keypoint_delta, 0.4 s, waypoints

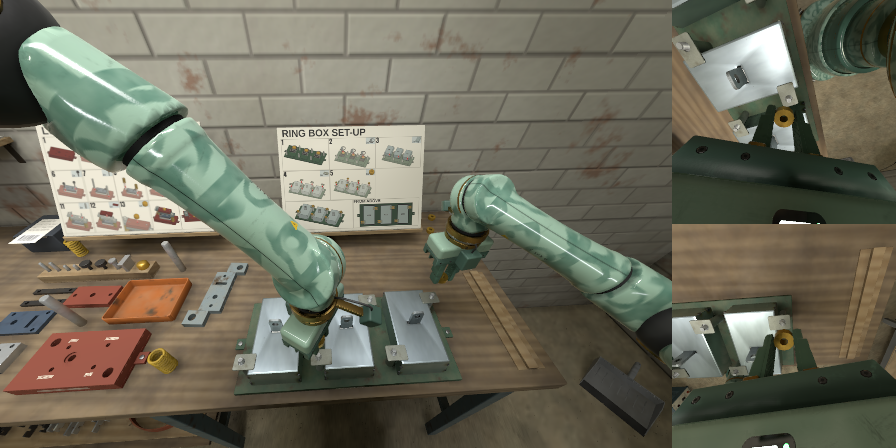R 237 424 312, -1 100 0, 98 1 21, 25. L -33 436 181, -1 100 1, -47 1 -88, 25. Base. Camera 571, 0 65 76, 100 0 0

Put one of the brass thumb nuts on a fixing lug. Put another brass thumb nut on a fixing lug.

R498513496524500501475500498 L499500499512499521490499480
